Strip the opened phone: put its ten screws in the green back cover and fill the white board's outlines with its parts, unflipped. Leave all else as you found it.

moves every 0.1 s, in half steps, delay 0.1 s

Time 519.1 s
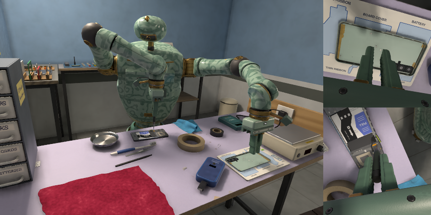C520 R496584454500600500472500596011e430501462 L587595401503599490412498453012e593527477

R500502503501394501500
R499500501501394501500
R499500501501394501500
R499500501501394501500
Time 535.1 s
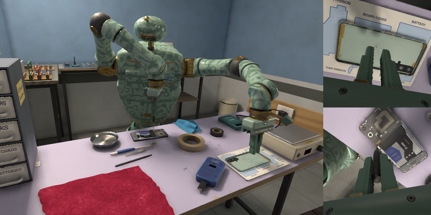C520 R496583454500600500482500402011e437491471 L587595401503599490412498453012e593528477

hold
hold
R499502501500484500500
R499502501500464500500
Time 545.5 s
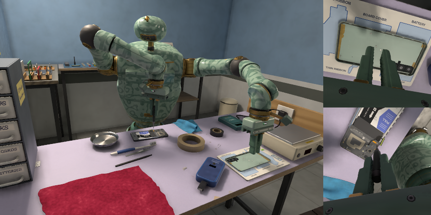C520 R496583454500600500404500529011e429503461 L587595401503599490412498453012e593527477

R500500500501392501500
R500500500501392501500
R500500500500392500500
R499500499500398500500
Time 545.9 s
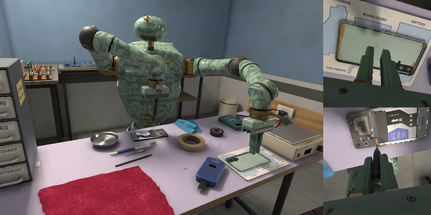C520 R496583454500600501413500450011e428504461 L587595401503599490412498453012e593527477

R500500500500436500500
R500500500500478500500
hold
hold
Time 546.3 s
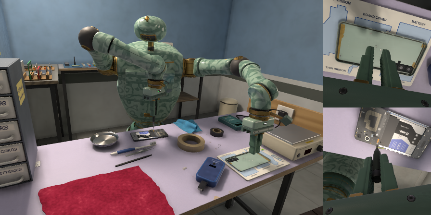C520 R496583454500600501439500421011e428505460 L587595401503599490412498453012e593528477

R499498501
Re501492504
R500498503
R500496503
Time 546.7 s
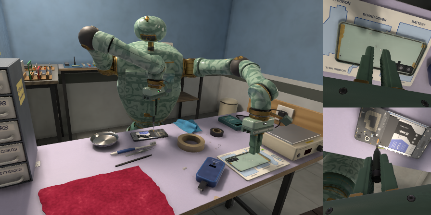C520 R496583454500600500439501421011e428504461 L587595401503599490412498453012e593528477

hold
R499496501
hold
R501496501
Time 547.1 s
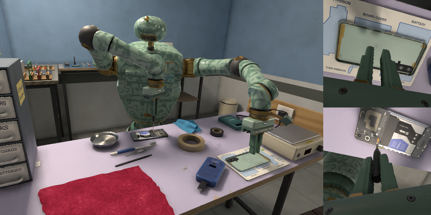C520 R495583454500600500439500421011e428504461 L587595401503599490412498453012e593528477

R501496501
R499494501
R499492501
R499490501
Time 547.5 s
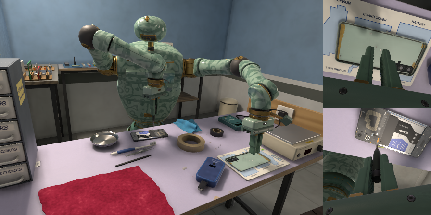C520 R495582454500600500439500421011e428503461 L587595401503599490412498453012e593528477

R500490500
R501488501
R501488501
R499488501
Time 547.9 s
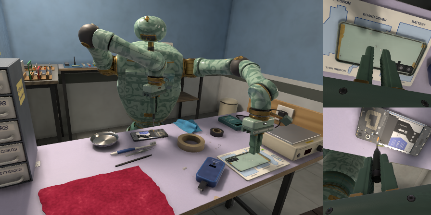C520 R496580454500600501439500421011e427502462 L587595401503599490412498453012e593528477

R499490501
R500492500
R500494500
hold
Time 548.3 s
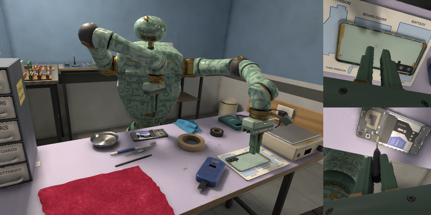C520 R496578454500600501439500421011e427502462 L587595401503599490412498453012e593528477

hold
hold
R500502503499514501500
R500504503497532500500
R501504501499564499500
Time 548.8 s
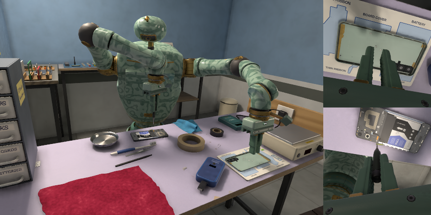C520 R496578454500600500433500426011e427501462 L587595401503599490412498453012e593528477

R500504500499594499500
R500504503499608499500
R500502503499610499500
R501500501499610499500e504492504
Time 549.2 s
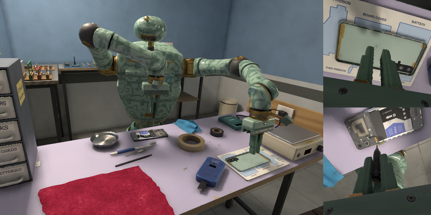C520 R496579454500600500401500487011e428502462 L587595401503599490412498453012e593528477

R501500501499610499500
R501500501499612499500
R500500500500612497500
R500500500500612497500e504494504
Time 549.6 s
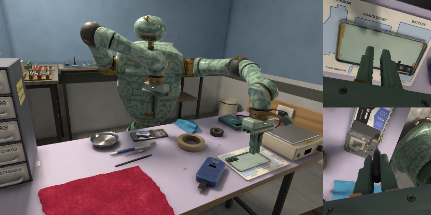C520 R496580454500600500424500565011e429500463 L587595401503599490412498453012e593527477

R500500500499610499500
R500500500497610500500
R499500501499612499500
R499500501499612499500e507490507
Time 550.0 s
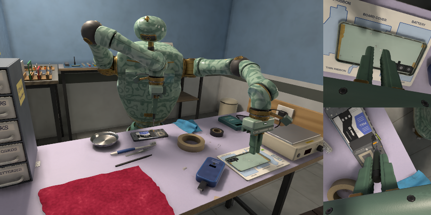C520 R496580454500600500498500600011e430499464 L587595401503599490412498453012e593527477

R500500500499610499500
R500500500499610499500
R499500501499610499500
R499500501499612499500
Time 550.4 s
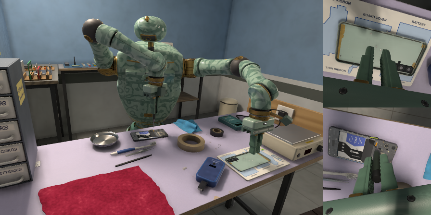C520 R496580454500600500573500568011e430497465 L587595401503599490412498453012e593528477

R499500501500612500500e511484512
R499500501500610500500
R499500501499610499500
R499502501499610499500
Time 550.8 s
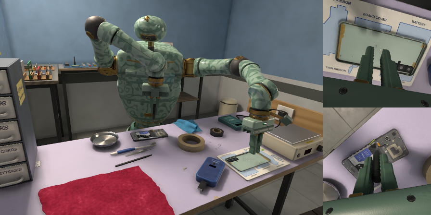C520 R496581454500600500600500491011e432494467 L587595401503599490412498453012e593527477

R499500501499604499500
R499500501500564500500
R500498503500522500500
hold
